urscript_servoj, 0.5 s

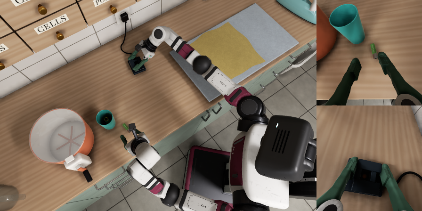R joints 60 53 25 -105 80 -67, 636 -401 31, 59 43 -68, 59 -81 -1, 49. L joints 61 2 90 -155 103 -5, 562 -28 68, 55 -43 -72, -62 -79 0, 40. Torso joints 613. Camera 391 148 960, 8 -35 -93, -98 -20 -1
servoj([1.0514, 0.9259, 0.4374, -1.8376, 1.4023, -1.1718]) # right
rq_move(131) # right
servoj([1.0649, 0.0423, 1.5758, -2.7070, 1.8016, -0.0945]) # left
rq_move(154) # left
set_torso([0.613])

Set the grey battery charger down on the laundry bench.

servoj([1.0571, 0.9258, 0.4253, -1.8395, 1.4014, -1.1795]) # right
rq_move(77) # right
servoj([1.0811, -0.0055, 1.4321, -2.7327, 1.6662, -0.1649]) # left
rq_move(179) # left
